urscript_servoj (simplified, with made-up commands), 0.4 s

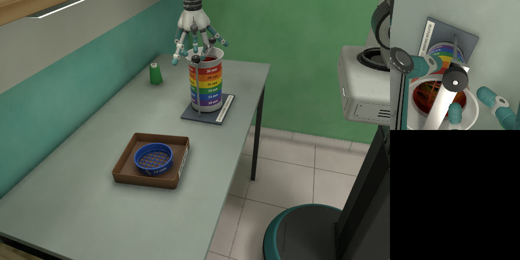R joints 1 29 92 0 60 33, 633 -11 285, 0 0 -100, 83 -56 0, 57, tips 0 -37 147, 112 -37 129, 22 29 146, -21 30 146, -110 -35 132. Torso joints 866. Camera 317 869 671, 29 -74 -61, -95 -32 -6
servoj([0.0192, 0.4976, 1.6027, -0.0045, 1.0399, 0.5823])
rq_move(163)
set_thumb([0.000, -0.037, 0.147])
set_index([0.112, -0.037, 0.129])
set_middle([0.022, 0.029, 0.146])
set_ring([-0.021, 0.030, 0.146])
set_little([-0.110, -0.035, 0.132])
set_torso([0.866])

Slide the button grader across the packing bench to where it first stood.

servoj([0.0566, 0.4849, 1.5961, 0.0012, 1.0568, 0.4185])
rq_move(107)
set_thumb([0.000, -0.055, 0.147])
set_middle([0.033, 0.044, 0.146])
set_ring([-0.032, 0.045, 0.146])
set_little([-0.113, -0.037, 0.128])
